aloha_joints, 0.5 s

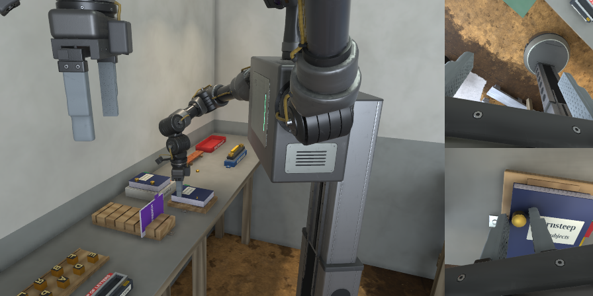R joints 55 61 -83 113 -73 -25 142, 371 -388 63, 0 0 -100, -8 -100 0, 26. L joints -14 144 25 99 -81 51 122, 426 444 573, 0 0 -100, 0 -100 0, 110. Torso joints 900. Base. Camera 307 857 668, -8 -95 -31, -100 8 2
[-0.250, 2.505, 0.432, 1.722, -1.411, 0.883, 2.134, 1.00, 0.957, 1.059, -1.456, 1.974, -1.275, -0.432, 2.480, 0.24, 0.900, 0.000, 0.000, 0.000]

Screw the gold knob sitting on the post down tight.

[-0.250, 2.505, 0.432, 1.722, -1.411, 0.883, 2.134, 1.00, 1.008, 1.060, -1.529, 1.975, -1.244, -0.419, 1.339, 0.24, 0.900, 0.000, 0.000, 0.000]
